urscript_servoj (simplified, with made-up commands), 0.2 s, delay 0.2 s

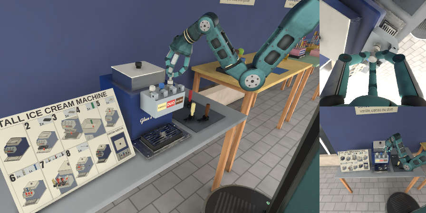R joints -15 17 123 -17 -92 -147, 512 100 1040, 24 18 -95, -92 37 -16, 16, tips 0 -16 151, 14 8 150, -15 9 151. Torso joints 750. Base. Camera 175 843 1312, 40 -78 -47, -87 -48 5
servoj([-0.2638, 0.2955, 2.1549, -0.3018, -1.5999, -2.5654])
rq_move(227)
set_thumb([0.000, -0.016, 0.151])
set_index([0.014, 0.008, 0.150])
set_middle([-0.015, 0.009, 0.151])
set_torso([0.750])
set_base([0.000, 0.000, 0.0000])

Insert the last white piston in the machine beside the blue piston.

servoj([-0.2639, 0.2249, 2.0638, -0.3042, -1.4619, -2.5224])
rq_move(202)
set_thumb([0.000, 0.016, 0.128])
set_index([-0.023, -0.013, 0.116])
set_middle([0.025, -0.014, 0.114])
set_torso([0.749])
